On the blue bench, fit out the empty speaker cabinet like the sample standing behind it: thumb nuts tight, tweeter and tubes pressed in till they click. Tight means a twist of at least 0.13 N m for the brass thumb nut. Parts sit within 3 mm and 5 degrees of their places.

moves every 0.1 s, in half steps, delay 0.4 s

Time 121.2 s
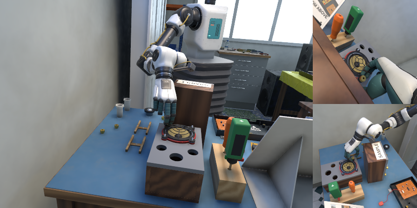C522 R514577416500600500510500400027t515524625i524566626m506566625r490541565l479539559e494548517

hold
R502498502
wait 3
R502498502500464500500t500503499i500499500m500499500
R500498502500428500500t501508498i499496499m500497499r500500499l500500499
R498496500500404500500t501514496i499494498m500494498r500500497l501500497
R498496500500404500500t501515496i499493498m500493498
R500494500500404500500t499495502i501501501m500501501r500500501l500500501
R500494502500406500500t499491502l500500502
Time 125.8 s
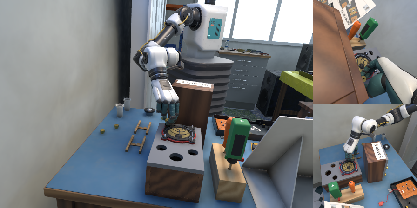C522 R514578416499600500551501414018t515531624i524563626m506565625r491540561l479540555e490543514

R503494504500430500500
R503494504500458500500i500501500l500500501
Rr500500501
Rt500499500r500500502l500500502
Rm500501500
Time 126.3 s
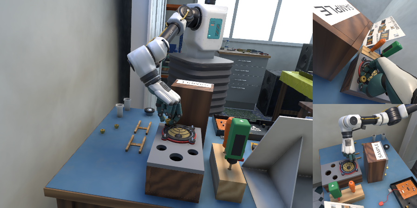C522 R514578415500600500596500471017t515531624i524563626m506563625r491540561l479540555e499535500

R501496504r500500502l500500502
Rr500500502l500500502
Rt500502500i499498499m500499500r499500503l500499503
R503496504t502516495i498491497m500493497r499501501l500499501
R501496504498514500500t500504500i500496500m500496500r500500501l500499501
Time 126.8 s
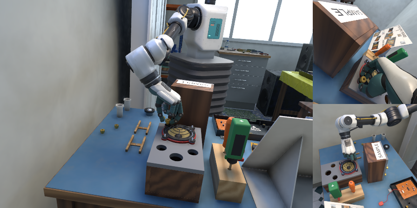C522 R514577415500600500599500483019t515530624i524564626m506564625r491540563l479540557e505531494

R501496504498542500500t501510497i499495499m500496499
R501496506500568500500t503526489i498487496m499490496r500500498l501501498
R501498506500584500500t506539477i496480490m499483490r500500497l501501497
R503496506500592500500t505534482i497482492m499485492
R505496503498594500500t505531485i497481492r500500497l501500498
R507494503498594498500t505527487i498482493m500487494r500500497l500500498
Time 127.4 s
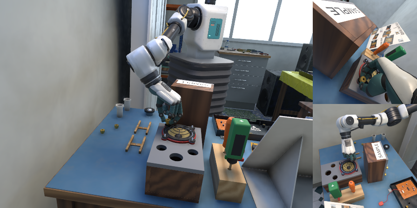C522 R515577415499600500596500473012t515534624i524561625m506561625r490540565l478539559e501533498

R506494501498594498500t505525489i497484494m501489495l500500498
R504496501500594498500t505521491i497488496m501491497r500500497l500500498
R504494501500570500500t505517494i497491497m500493498l500501498
R504494501500538500500t504513495i498493497m499495498r500501497l500501498
Rt504509497i499494498m499496498l500501498
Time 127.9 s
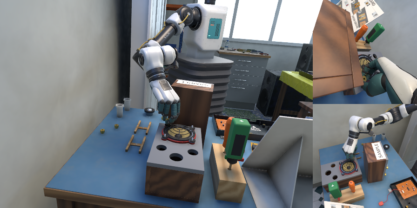C522 R515578416499600500553500415006t514538623i524559625m505559623r490540561l479540556e489542514

R502496502t504506498i499495498m500497498l500501498
Rt504508498r499501499
Rt502506499i499496499m500498500r500501500
R502496502500496500500t500501500i500499500m500499500r500500501l500500501
R502496502500482500500t499499500i500502500m500502500l500499501
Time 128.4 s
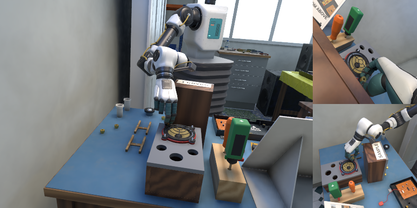C522 R515577416500600499509499400008t514536623i524559625m506559624r490541558l478541552e495549517

R500498502502450502500t500498500i500503500m500503500r500499500
R500498502502422502500
R498496502500408500500t500499499i500501500
R498496500500406498500
R498496500500404500500m500499500
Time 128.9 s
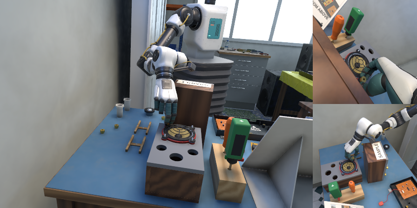C522 R515577416500600499513499401011t514534624i524560625m506560624r490541558l478541552e494548516

R500496500500406500500t500499500r500500501l501500501
R502496502500410500500
R502494502500416500500r500500502
R505496503500440500500l500500501
R503496504500470500500
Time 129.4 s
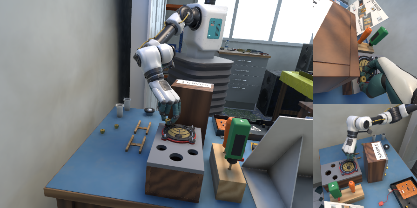C522 R514577416499600500574501433015t514533623i524563625m506563625r490540557l478541552e492539509

Rm500501500r500500501l500499501
R499494506t501499501
Rr500500502l500500502
Rt501499501i500501500m500501500l500500503
Ri499500500m501501500r500500506l501499505
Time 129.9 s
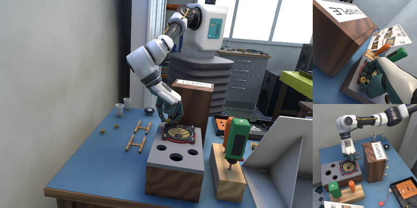C522 R515578415500600500599500483015t514532623i524563625m506562625r490540559l478541554e505531494

R502496502500502500500t502513496i499494498m500494498r500500504l501499503
R501496504500512500500t501503500i500498500m500498500r500500504l501499503
R501496504498540500500t502518494i499492498m500493497r499500500l500500499
R501496506498566500500t504533484i497484494m499487494r500500497l500500498
R501496506500584500500t506540477i497480491m499483491l501500497
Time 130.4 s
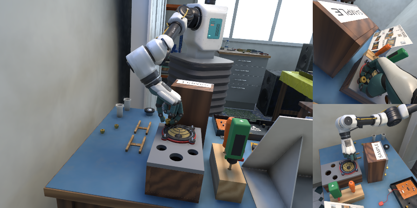C522 R515577415500600500599500483017t515531624i524563625m506563625r490540562l478540557e505531494

R503496506500590498500t506535481m499485493r500500497l501501497
R507494505498594498500t508532483i496479491r500500497
R509494504498594500500t509527487i495484494m501491496l500500498
R509494504498596500500t510520492i496487496m502494498r500500497l500500498
R509494502500596500500t509516494i498488496m502498499l500500498
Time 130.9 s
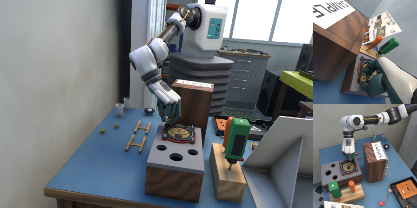C522 R514578415499600500586501449006t513538622i524561625m505557623r490540563l479539557e495537504

R506494501498572500500t506511496i498490496m501501500r500501497l500501498
R504494499500540500500t504506498i498491497m500504501l500501498
Rt503504499i498493498m500506502
Rt503504499r499501499l500501499
R502496500t503507498i498491497m500501501l500501499
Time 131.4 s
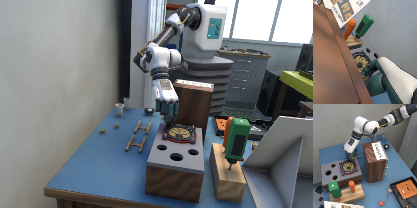C522 R515578416500600500526500404005t514539623i525562626m506554623r490540559l479540554e492546516

Rt502506498i499494498
R500496502500498500500t500502499i500499499m500498499r501500500l500499500
R500496502500486500500t500499500i500502500m500501499
R500496502500454500500t500498500i500503500m500502499
R498496500500422500500
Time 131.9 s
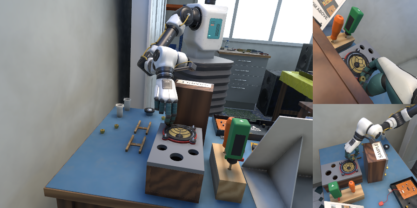C522 R515577416500600500509500400010t515535624i523561625m506560624r490541557l478541552e495549516

R498496500500408500500
R498496500500406500500
R500496502500404500500
R500496500500404500500
R502496502500410500500
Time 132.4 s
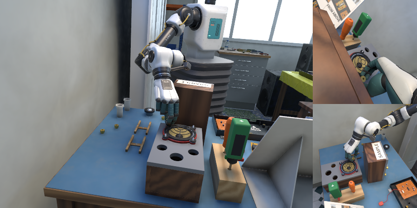C522 R515577416500600501534501406014t514534624i524564625m506561623r491541557l478540552e491545515

R502496502500416500500i500499500
R503496504500436498500
hold
R501496506498490500500
Rt500498500i500499500m500501501r499499502l501500502
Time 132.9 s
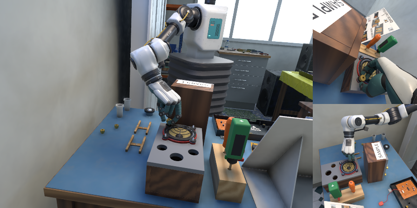C522 R515577415499600500590501456015t514533623i524566625m506561623r491541557l478540552e497536502

Rr499499504l501498502
Rt501501501i500495500m501503502r499499509l501499508
R501496504500502502500t501504499i499497499m501500500r500500507l500499506
R501496504500510502500t503519494i498490497m500492497r500500503l500501503
R499496504500536502500t505533484i497483493m499484492r500500497l500501498
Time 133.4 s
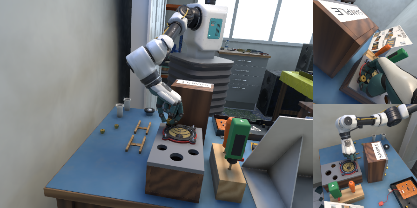C522 R515577415500600500599500484015t514533623i524565625m506561624r491541557l478540552e505531494

R497496505500564500500t505533483i497481492m499484492r500500497
R499494504498584500500t503525488i497483493m499489495r500500497l501501498
R501494504498592498500t503527487i497481493m499488495r500500497l501501498
R503494504498594498500t503528486i497480492l501501498
R502494502498596500500t503528486r500500497l500500498
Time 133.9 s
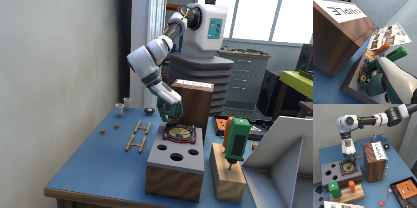C522 R515578415499600500597501476008t516538622i524563625m506559623r490540564l479539558e503533497

R504494501498596500500t502524489i497483494m501492496r500501497l500500498
R504494499498596500500t501517493i498488496m501495498l500500498
R502494500498576500500m501496498r500501498l500501498
R502494498500542500500t501515494i498490497m500497499
R500494498t501513495i497491497m500498499r499501499l500501499
